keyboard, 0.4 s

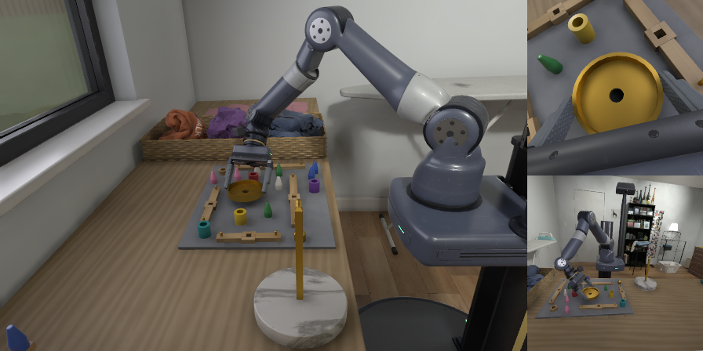R -77 481 911, -21 71 -67, -95 1 31, 104. Camera 524, -2 44 90, 100 5 0

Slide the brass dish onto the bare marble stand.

> d22 r62 s48 x10
